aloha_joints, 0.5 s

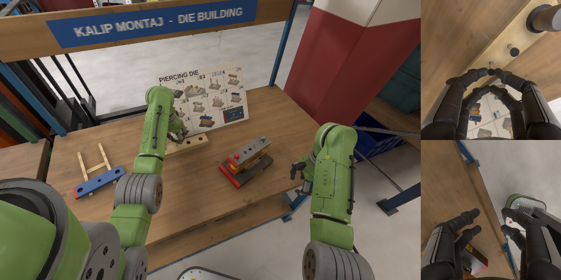R joints 3 -17 86 40 126 141 -73, 502 -221 78, 0 0 -100, -96 -27 0, 38, tips 18 -26 146, 18 27 147, -18 27 147, -18 -27 147. L joints 13 3 68 37 46 -121 -71, 601 296 79, 19 -4 -98, 19 98 0, 9, tips 18 13 147, 18 -12 147, -18 -7 147, -18 5 147. Torso joints 725. Base. Camera 109 20 708, 62 16 -76, 25 -97 0
[0.225, 0.059, 1.189, 0.646, 0.806, -2.115, -1.241, 0.07, 0.018, 0.013, 0.147, 0.018, -0.012, 0.147, -0.018, -0.007, 0.147, -0.018, 0.005, 0.147, 0.057, -0.298, 1.506, 0.698, 2.193, 2.452, -1.278, 0.30, 0.018, -0.026, 0.146, 0.018, 0.027, 0.147, -0.018, 0.027, 0.147, -0.018, -0.027, 0.147, 0.725, 0.000, 0.000, 0.000]

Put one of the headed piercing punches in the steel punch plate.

[0.225, 0.074, 1.256, 0.615, 0.853, -2.192, -1.191, 0.00, 0.018, 0.002, 0.143, 0.018, 0.003, 0.141, -0.018, 0.004, 0.140, -0.018, -0.007, 0.141, 0.057, -0.299, 1.506, 0.699, 2.193, 2.452, -1.278, 0.30, 0.018, -0.027, 0.146, 0.018, 0.027, 0.146, -0.018, 0.027, 0.147, -0.018, -0.027, 0.147, 0.725, 0.000, 0.000, 0.000]
